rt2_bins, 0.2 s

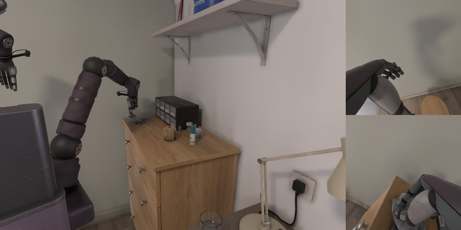R 406 -674 62, 0 0 -100, 93 -37 0, 0, tips 15 31 140, 15 45 142, 7 38 66, -9 37 57, -23 35 52. L 484 -75 291, 0 0 -100, -100 0 0, 114, tips 15 24 137, 21 -109 141, 4 -109 141, -13 -110 136, -28 -111 118. Camera -785 -61 410, 74 -62 -26, -64 -77 0

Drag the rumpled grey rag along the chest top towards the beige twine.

0 113 137 128 128 128 156 255 128 128 128 128 128 128 128 128 128 128 128 128 128 128 128 128 128 128 128 128 128 0 128 128 128 128 128 128 128 128 128 128 128 128 128 128 128
